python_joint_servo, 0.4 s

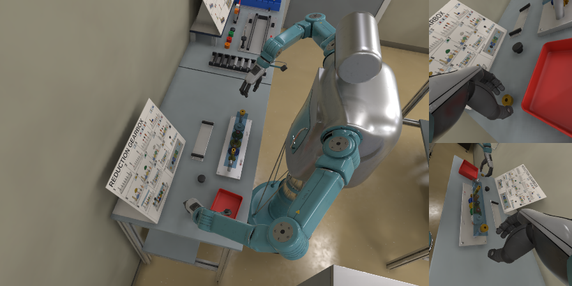R joints 43 73 -53 136 66 -55 10, 352 -208 179, 0 0 -100, 64 77 0, 40, tips 15 19 124, 21 74 126, 5 74 125. L joints 63 68 -94 85 110 -25 -44, 459 381 30, 0 0 -100, -77 64 0, 39, tips 15 -20 124, 21 -75 125, 4 -75 125. Torso joints 409. Base. Camera 342 798 1180, 9 -56 -82, -97 -23 5
right.servo_j([0.755, 1.267, -0.922, 2.374, 1.156, -0.958, 0.176])
right.gripper.move(0.040)
right.move_thumb(0.015, 0.019, 0.124)
right.move_index(0.021, 0.074, 0.126)
right.move_middle(0.005, 0.074, 0.125)
left.servo_j([1.106, 1.192, -1.636, 1.478, 1.921, -0.444, -0.763])
left.gripper.move(0.039)
left.move_thumb(0.015, -0.020, 0.124)
left.move_index(0.021, -0.075, 0.125)
left.move_middle(0.004, -0.075, 0.125)
torso.move(0.409)
base.move(0.000, 0.000, 0.000)

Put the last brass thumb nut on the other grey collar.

right.move_thumb(0.015, 0.020, 0.124)
left.servo_j([1.066, 1.164, -1.619, 1.436, 1.953, -0.427, -0.810])
left.gripper.move(0.027)
left.move_thumb(0.015, -0.027, 0.124)
left.move_index(0.021, -0.068, 0.125)
left.move_middle(0.004, -0.069, 0.125)
